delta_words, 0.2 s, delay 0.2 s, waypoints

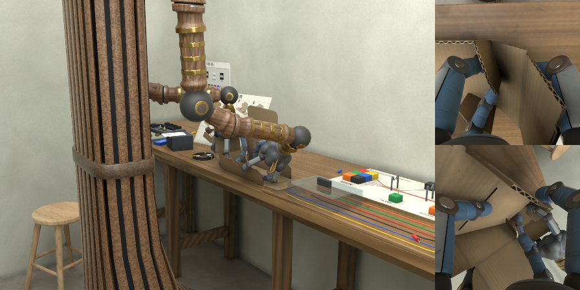R 164 540 1892, -45 57 69, -30 -82 48, 69, tips 0 -47 177, 73 -3 179, 0 42 179, -94 16 177. L 47 561 2080, 1 100 -1, -98 1 20, 49, tips 0 35 179, 37 -1 179, 0 -34 179, -34 0 179. Base. Camera 594, 0 23 97, 100 1 0

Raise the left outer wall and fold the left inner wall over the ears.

R right 11 near 6 tipnear 1 ccw 1 open 23t500477504i487499499m500500500r511502501 L left 4 down 1 away 5 tipaway 1 cw 1 close 1i479513491m501500500r499500500 B500500500
